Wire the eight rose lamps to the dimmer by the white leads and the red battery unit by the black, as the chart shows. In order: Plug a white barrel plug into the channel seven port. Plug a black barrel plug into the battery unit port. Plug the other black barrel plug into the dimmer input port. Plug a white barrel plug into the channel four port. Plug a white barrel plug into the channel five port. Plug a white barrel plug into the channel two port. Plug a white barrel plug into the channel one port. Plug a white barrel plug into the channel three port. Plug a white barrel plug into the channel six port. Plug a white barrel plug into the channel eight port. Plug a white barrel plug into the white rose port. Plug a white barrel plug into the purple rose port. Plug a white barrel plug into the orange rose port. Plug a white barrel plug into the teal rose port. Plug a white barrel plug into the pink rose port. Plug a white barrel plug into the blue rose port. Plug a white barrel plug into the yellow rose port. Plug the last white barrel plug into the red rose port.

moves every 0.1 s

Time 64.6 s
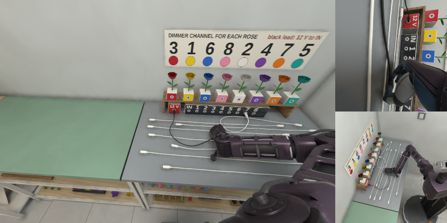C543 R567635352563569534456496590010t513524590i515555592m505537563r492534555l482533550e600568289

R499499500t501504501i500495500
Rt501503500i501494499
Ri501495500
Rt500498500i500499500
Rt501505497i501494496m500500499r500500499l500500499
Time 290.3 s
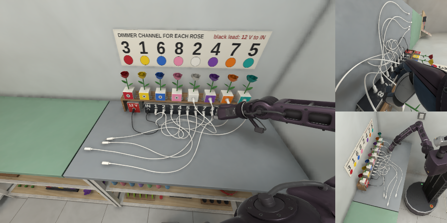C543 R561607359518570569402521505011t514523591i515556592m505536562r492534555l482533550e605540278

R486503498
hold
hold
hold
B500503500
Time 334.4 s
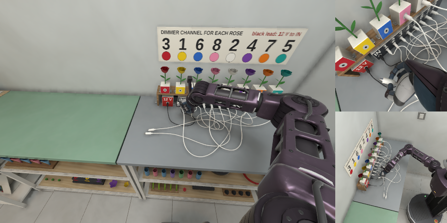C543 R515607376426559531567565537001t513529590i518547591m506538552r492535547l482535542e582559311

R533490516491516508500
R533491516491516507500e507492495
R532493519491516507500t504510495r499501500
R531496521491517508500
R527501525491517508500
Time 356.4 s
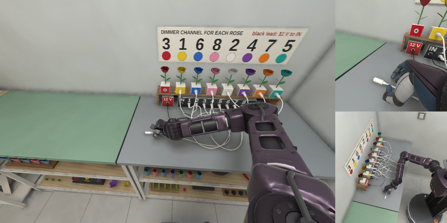C543 R482630354445584503507500600009t514524590i514555592m506536562r492534555l482533550e568571319

R500499499500500500500
hold
hold
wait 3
R499500500
hold
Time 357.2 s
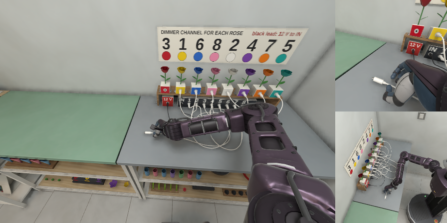C543 R483630354445584503507500600009t514524590i514555592m506536562r492534555l482533550e568571319

hold
hold
R491503502
R482507504e482504507
R480510505e480506507
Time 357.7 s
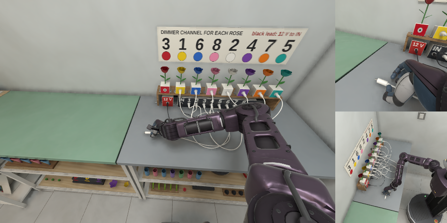C543 R478632355445584503507500600009t514524590i514555592m506536562r492534555l482533550e564572320

R485511504e484505505
R491512502e489507502
R496510500
R498506499
hold
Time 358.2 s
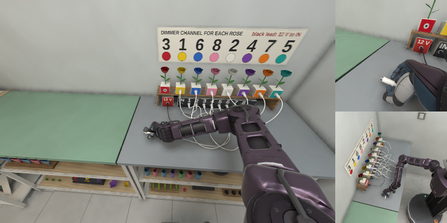C543 R475637356445584503507500600009t514524590i515555591m506536562r492534555l482533550e559575322

hold
R499500499t500504500i500495500
R500499499
hold
Rt500502500i500496500
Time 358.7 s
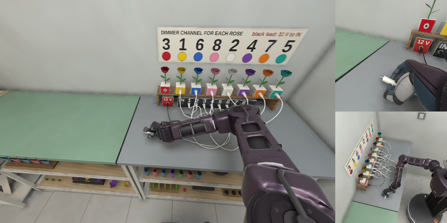C543 R475636356445584503507500600004t515527590i515551592m506536562r492534555l482533550e559575321

R499499499t500501499i500496498
Rt501510494i502488493m500500498r500500498l500500498
Rt503520488i505481486m500500497l501500498
R500498500t503522486i505480485r500500497
R500488501500501500500t503521488i504481487m500500497l501501498
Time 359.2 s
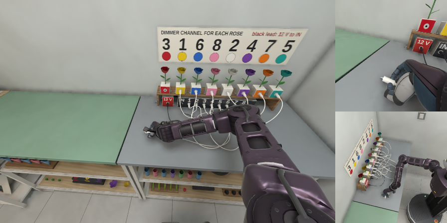C543 R475636356445584503507500600000t515529589i516547590m506536560r492534553l482533548e559575321

R501477503498503501500t503520489i504482488m500500497r500500498
R504470507495508504500t502516492i503485491r500500498l500500498
R507468512493513506500t502511495i502489494m500500497r500500498l500500498
R510469518491516507500t501506497i501493497r500500498e507483501
R511472522491517508500t501505498i501494497m500500497r500500498l500500498e506484501
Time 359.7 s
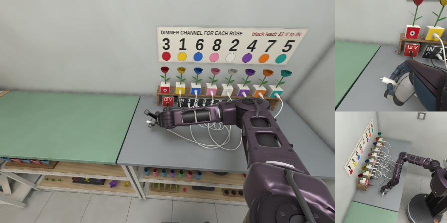C543 R478623361440580505522510597001t514529590i516548592m506536555r492534550l482533545e562568322

R514476525491517508500t501505498r500500498e506486500
R515478525491516508500m500501498r500501498l500501498
R514481523491516508500
R512483521491516507500i501495497
R510487517491516507500m500501500r499501499l500501499
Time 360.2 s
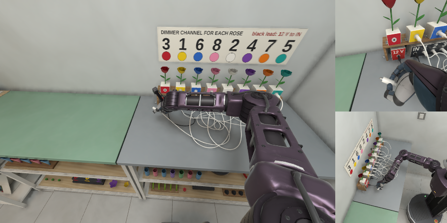C543 R485611375431571512547532582002t514528590i516548592m506537553r492535548l482534543e565563322

R507489513491517508500
R507491510491517508500t501506497i501493496
R506491510491517508500t501507497r500501499
R506491510491516507500
R506492510491516507500t502509496i502491495
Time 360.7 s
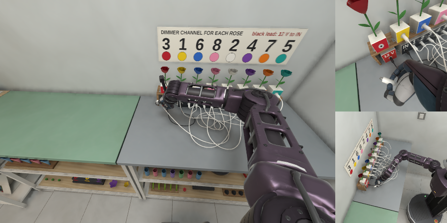C543 R489607381427564522562551559002t514528590i515548591m506538553r491536547l482535542e563562322

R506492510491516508500
R506493511491516508500t501510496e496495502
R506493512491516508500i500490495
R505495513491516507500i500490494
R505497513491516507500t502511495i501489494
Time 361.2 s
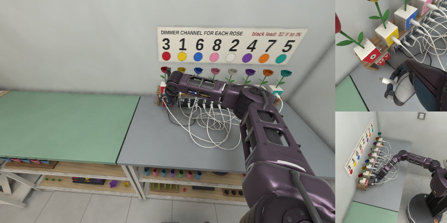C543 R492604388426558533567568531002t513528590i515548592m506538553r492536547l482535542e561561324

R504499513491516507500
R504501513491517508500t503511495i501489493
R503503513491517508500t503510495
R503504513491517508500t504509496i498491495
R502504514492516507500i499492495
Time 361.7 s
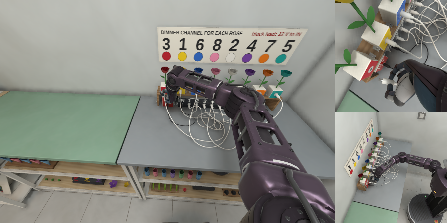C543 R494605395429555545561579500002t513528590i518547592m506538553r492536547l482535542e555562325

R502503516494512505500t504508496
R502502516496508504500t503508496i499493495
R501502511498505502500
R501500504499502501500
R500499499t502510495i501491495
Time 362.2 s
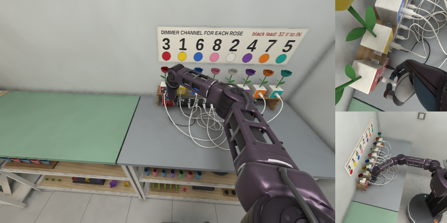C543 R495606401431554549556582489002t515528590i516547591m506538553r492536547l482535542e549563327

Rt502512494i501490494
Ri501489494
hold
Rt503512494i498489493
hold
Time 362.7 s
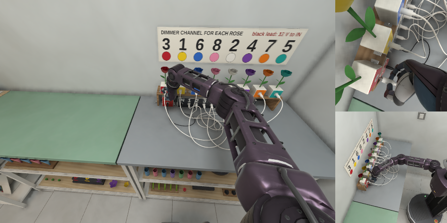C543 R495606401431554549556582489002t515528590i516547591m506538553r492536547l482535542e549563327

Rt503511495i500490494
hold
hold
hold
hold
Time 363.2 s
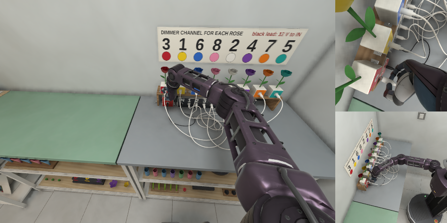C543 R495606401431554549556582489002t515528590i517547591m506538553r492536547l482535542e549563327

R499499499
R497499499
R496499499501499500500
R497499500
R498499501
R499499502
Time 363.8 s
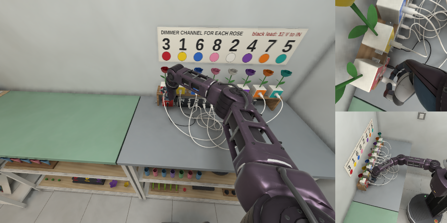C543 R494606402431553549557582491002t515528590i517547591m506538553r492536547l482535542e548563327

R499499503
R500499502
R500498502
hold
R500498501
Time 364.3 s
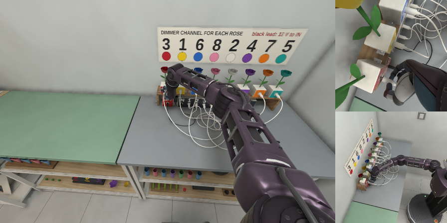C543 R494606403431553549556582490002t515528590i517547592m506538553r492536547l482535542e546563327

hold
hold
R500498500t502513494i501488493r500500501l500500501
R500497501t503520488i503482487
R499497503t504522486i504480484
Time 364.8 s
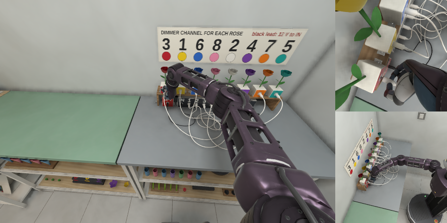C543 R494606404431553549556582490001t515529590i516547591m506538553r492536547l481535543e546563327

R499498505t504523485i505479483
R500498507r500500499
R500498508
R500498510
R500498511
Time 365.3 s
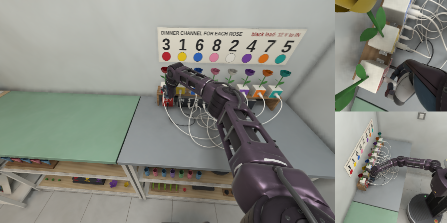C542 R494606406431554548557582490000t513530589i515548592m506538553r492536547l481535543e543563329

hold
hold
Rt505521486
R499498505
hold
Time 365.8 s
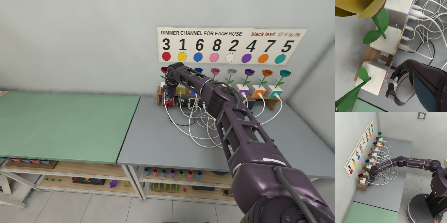C543 R494606407431554549557582490000t512531589i515549592m506538553r492536547l481535543e542563329

R499498502
R498498498
R498498495
hold
R499498497
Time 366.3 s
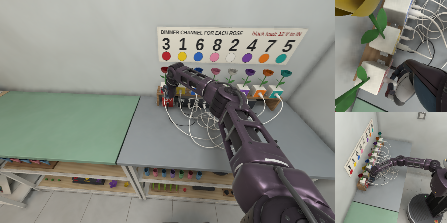C543 R494606405431553549556582490000t513530590i515548592m506538553r492536547l481535543e544563327

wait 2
Rt502512494i503487493
Rt499500500i500499500
Rt500498500i500502500
Rt500496499i500504499
Rt500492500i499507499m500499502r500500501l500500501
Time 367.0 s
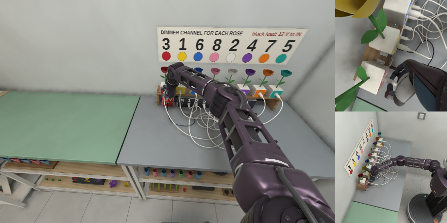C543 R494606405431553549556582491004t513528590i515551592m506538553r492536547l481535543e544562327

Rt500493501i499507499m500499505r500497503l501498504
Rt501496501m500498506r500498505l500499503
Ri500501500m500499506r500499503l501498504
Rm499500505r500500502l500499503
Rr500501503
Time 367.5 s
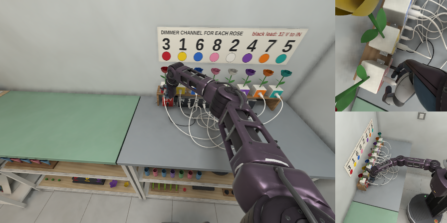C543 R494606405431553549556582491012t514522590i514557592m506536561r492534551l482533548e544562327

hold
Rr500501503l501500501
R503495494500499500500r500500502l501500501
R510489486e524494496
R513483474500496503500r500499501e540493492
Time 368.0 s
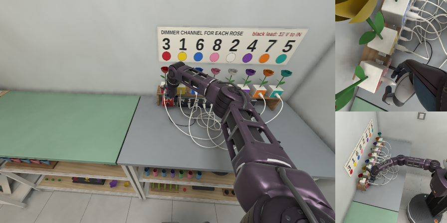C543 R496604403430553548557582491012t514522590i514557592m505536562r492534555l482533550e549562327

R509480461500492508500e550494487
R503479451501489512500
R499479446501487513500
R497479446500486513500
R497480446500486513500
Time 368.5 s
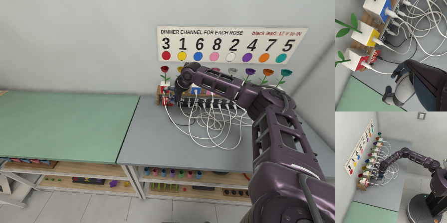C543 R497593380415539536542591501012t514522590i514557592m505536562r492534556l482533550e572560318

R497480448500487513500
R498481451501488512500
R498486463500490509500
R498493480500494505500
R498498494
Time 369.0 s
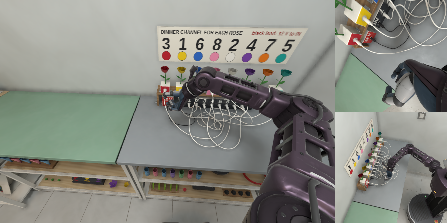C543 R496585361405524521526596508012t514522590i514557592m505536562r492534556l482533550e584560310

hold
hold
hold
hold
hold
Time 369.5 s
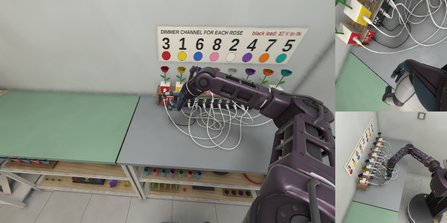C543 R496585360405523520525596508012t514522590i514557592m505536562r492534556l482533550e584560310

hold
hold
hold
hold
hold
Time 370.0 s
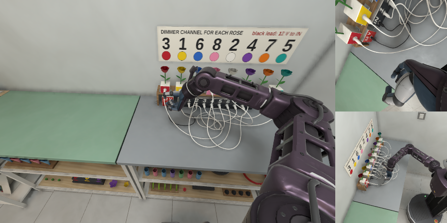C543 R496585360405523520525596508012t514522590i514557592m505536562r492534556l482533550e584560310

done
